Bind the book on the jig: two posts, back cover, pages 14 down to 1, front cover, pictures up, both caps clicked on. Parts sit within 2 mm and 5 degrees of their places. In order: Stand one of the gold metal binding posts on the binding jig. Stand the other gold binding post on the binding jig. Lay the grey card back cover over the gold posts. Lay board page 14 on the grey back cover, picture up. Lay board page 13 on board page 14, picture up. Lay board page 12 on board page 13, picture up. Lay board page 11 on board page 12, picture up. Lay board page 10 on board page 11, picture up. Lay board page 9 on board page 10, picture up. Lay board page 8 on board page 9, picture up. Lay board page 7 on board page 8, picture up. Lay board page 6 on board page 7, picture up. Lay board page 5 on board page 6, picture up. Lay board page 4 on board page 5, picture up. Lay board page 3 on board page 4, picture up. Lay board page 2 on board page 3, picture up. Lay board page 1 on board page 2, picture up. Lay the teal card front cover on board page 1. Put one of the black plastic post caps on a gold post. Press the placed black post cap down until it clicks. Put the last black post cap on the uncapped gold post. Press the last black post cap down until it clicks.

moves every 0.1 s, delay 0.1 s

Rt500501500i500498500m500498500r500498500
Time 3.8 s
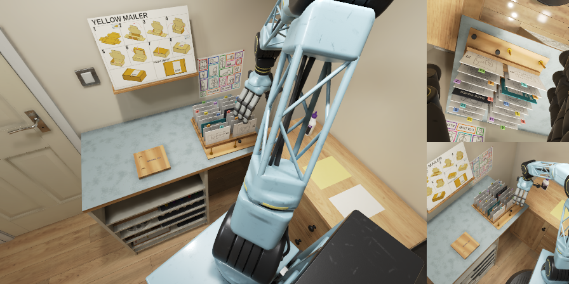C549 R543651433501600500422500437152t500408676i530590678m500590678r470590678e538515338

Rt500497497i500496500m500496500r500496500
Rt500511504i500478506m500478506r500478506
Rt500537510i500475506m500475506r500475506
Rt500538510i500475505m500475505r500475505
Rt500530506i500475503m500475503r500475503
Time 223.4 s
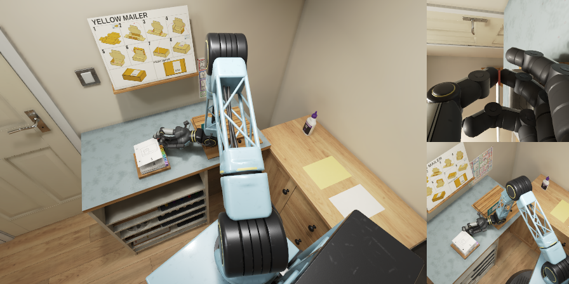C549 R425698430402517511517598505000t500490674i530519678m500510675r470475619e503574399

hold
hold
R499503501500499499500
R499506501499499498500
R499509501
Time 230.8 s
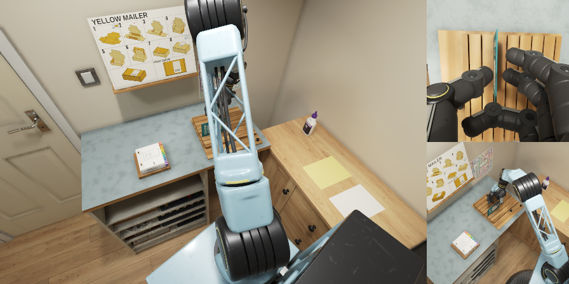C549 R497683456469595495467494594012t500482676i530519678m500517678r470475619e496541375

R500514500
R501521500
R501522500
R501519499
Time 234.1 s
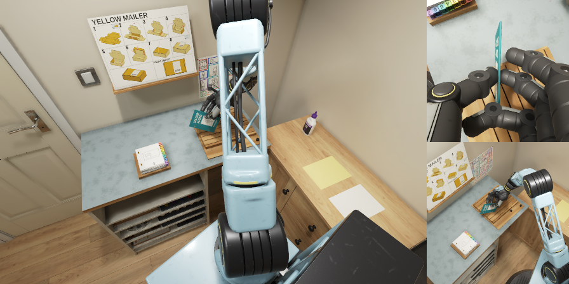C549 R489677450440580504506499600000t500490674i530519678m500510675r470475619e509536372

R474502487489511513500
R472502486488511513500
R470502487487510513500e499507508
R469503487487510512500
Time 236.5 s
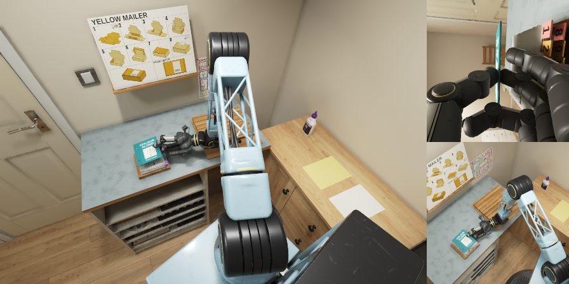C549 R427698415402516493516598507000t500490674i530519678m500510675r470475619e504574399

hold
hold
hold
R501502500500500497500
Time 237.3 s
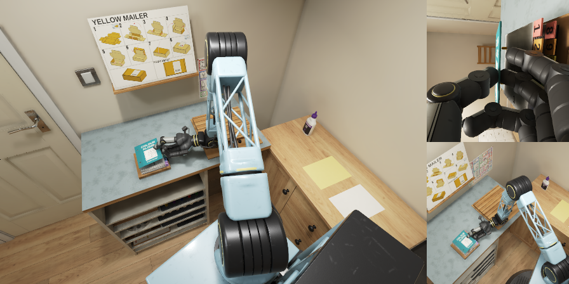C549 R428701416402521493520598507000t500490674i530518678m500510675r470475619e503573399

R498499499503500491500i500503501
R496496498504500490500i500507502
R496496498504500491500i500508502
R498497499502500494500i500502500
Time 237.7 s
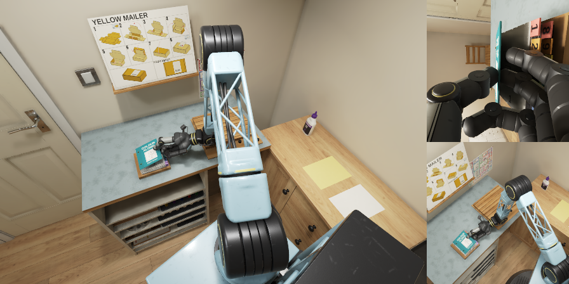C549 R427701415405532494531594511000t500490675i530520679m500510675r470475619e500568396

Ri500498499
R501499500500500499500
hold
R500500500
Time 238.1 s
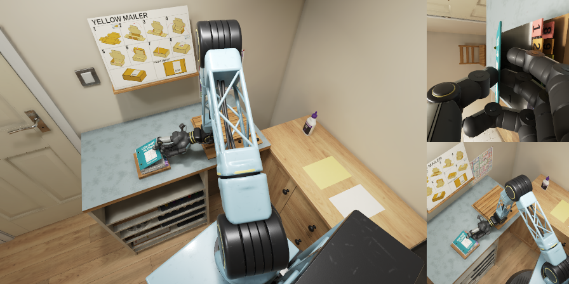C549 R427701415407536495535593512000t500490675i530520678m500510675r470475619e498564393

hold
Rt500490501i500499500m500507500
Rt500485502m500510500
Rt500481501m500511499
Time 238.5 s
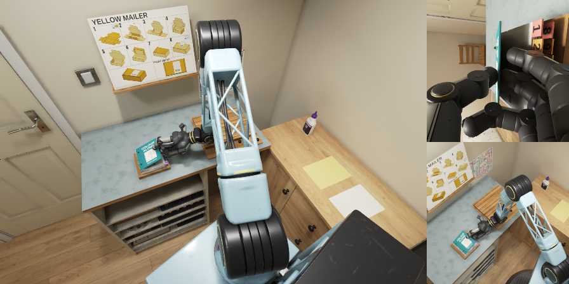C549 R427701415407536495535593513002t500487675i530519678m500512675r470475619e498564393

Rt500492501m500505500
Rt500503500m500497500
Rt500509500m500494501
Rt500508499
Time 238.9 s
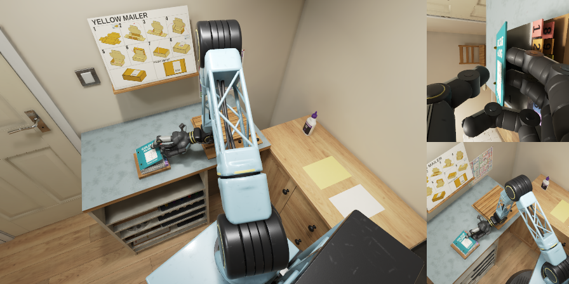C549 R427701415407536495535593513017t500478676i530519678m500518675r470475619e498564393

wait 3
Rt500501500
hold
R502500501500500499500
R504501502500500498500
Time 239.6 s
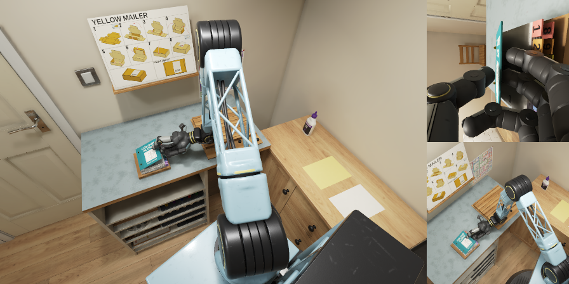C549 R427701415407536495535593513007t500484675i530519678m500514675r470475619e498564393

R507501503500500495500
R509502504501500493500
R512499505501499491500
R516497506502499489500
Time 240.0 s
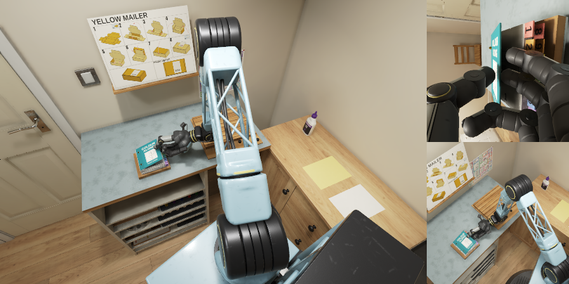C549 R429702416409541495540591513007t500484675i530519678m500514676r470475619e497561391

R519492508506498490500
R520487508512494493500
R523486510516491496500t500499500m500500501
R527488510517489497500m500500502e506488492
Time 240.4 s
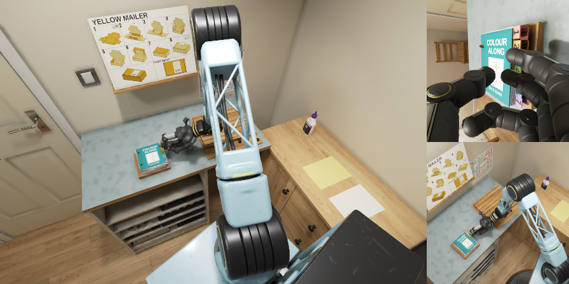C549 R436700419414552496550585519007t500484675i530519678m500514676r470475619e496553386

R530491510517489498500t500499501
R532493509517489498500
R533496509516489498500m500500501
R533497508516489497500
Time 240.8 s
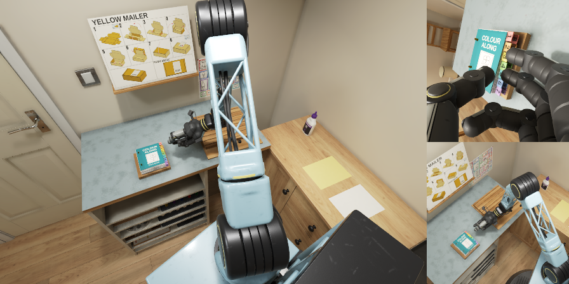C549 R447696423417556496548575545008t500483676i530519678m500514677r470475619e500549383

R532499507516489497500
R532499506516488498500
R531500505516488498500
R529500505516488497500
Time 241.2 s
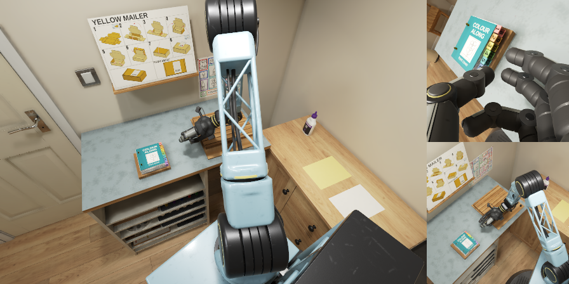C549 R462695426420560497541558571008t500483676i530519678m500515678r470475619e506547383

R524500505516488497500
R520499504515488497500
R514500503513490498500
R507500501509493498500
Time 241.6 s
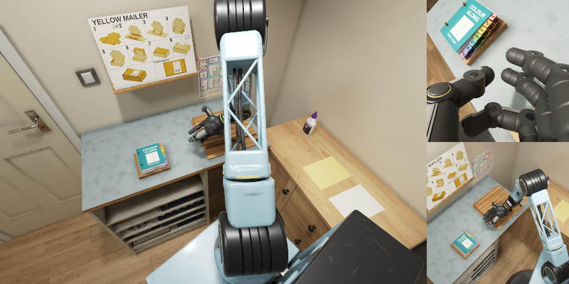C549 R472695428423564497529539587008t500483676i530519678m500515678r470475619e510546382

R501500500505496499500e496499499
hold
hold
R500500500500500500500
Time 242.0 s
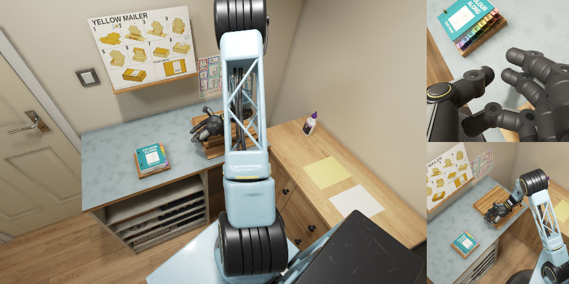C549 R474695428424565498523530592008t500483676i530519678m500515678r470475619e510546382

hold
Rm500501500r500500501
Rt500489504i500515504m500511504r500506521
Rt500469507i500548506m500535507r500541554
Rt500442504i500579494m500559503r500606555
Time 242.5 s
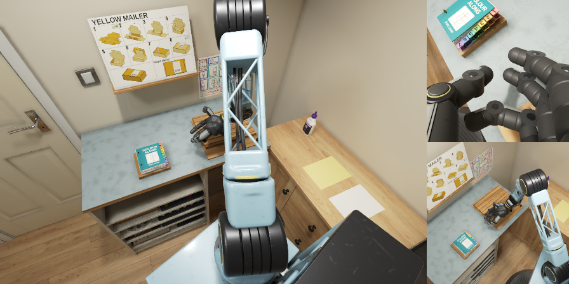C549 R474695428424565498523530592020t500478678i530528681m500521681r470477633e510546382

Rt500435496i500583477m500561496r500631520
Ri500556475m500542493r500601489
Rm500520494r500548480
Ri500512490r500517489
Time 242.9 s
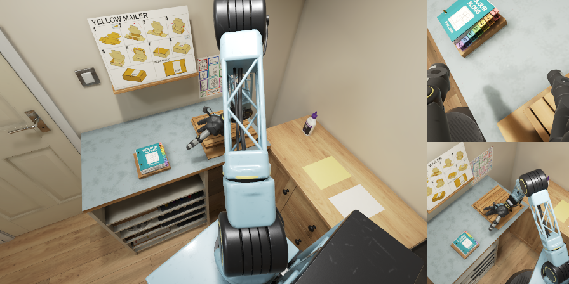C549 R474695428424565498523530592149t500414679i530617664m500587680r470609669e510546382

Rt500495498i500506495r500512490
Rt500499499m500499500
R500499500501498498500t500504499m500495500
R499499500503495495500t500508500m500492500
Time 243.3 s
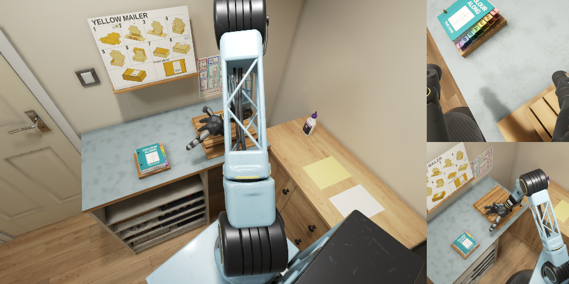C549 R474695428424565498523530593152t500409676i530625657m500589678r470621660e510546382

R499498501505491492500t500509499m500491499
R499499500506488490500t500510499m500491499
R499499501507486488500t500509500m500490500
R499499500506485488500t500508500m500490500
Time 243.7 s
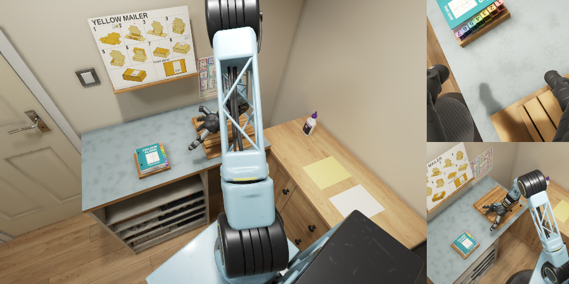C549 R474695428433574493513521597132t500421676i530625657m500576678r470621660e505543379

R502498501506484488500t500506500m500489500
R508500502505483489500t500506500m500489500
R512500503505482490500t500507499m500489500
R516501504504482491500t500508499m500489500
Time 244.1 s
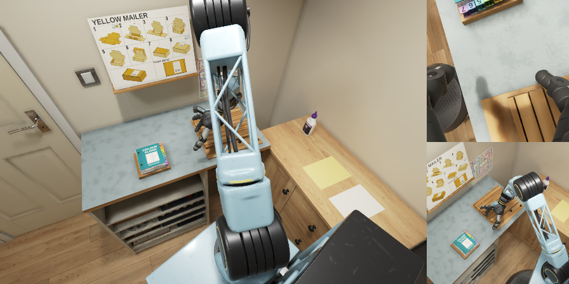C549 R476695429447584486494513599111t500429676i530625657m500563678r470621660e498541376

R518501504504482491500t500508500m500489500
R521502505504482492500t500508500m500489500
R524503505504481493500t500509500m500489495
R525503506503481494500t500509500m500489490
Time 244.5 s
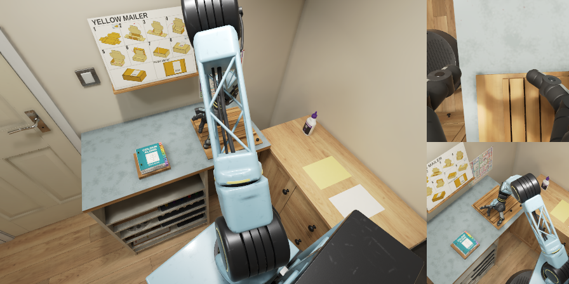C549 R483695430460590480473509596092t500436676i530625657m500551678r470621660e494541375

R527504506503480494500t500509500m500489486e494507505
R527504507503480495500t500509500m500490487e496507505
R529504507503480496500t500509497m500490492e500507506
R531504508503480497500t500510492m500490496
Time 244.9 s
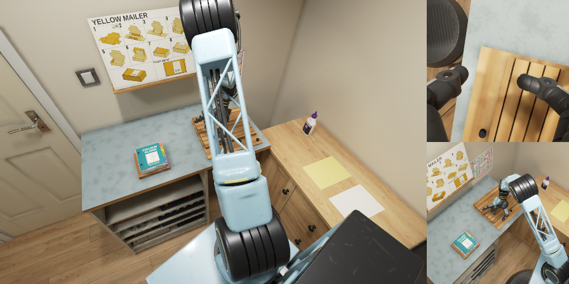C549 R496697433475593474445508583063t500448676i530625657m500534662r470621660e493544377

R532505508503480497500t500511487m500494499
R532505508504480498500t500511485m500495500
R532505508504481499500t500510489
R534505508504481500500t500509494
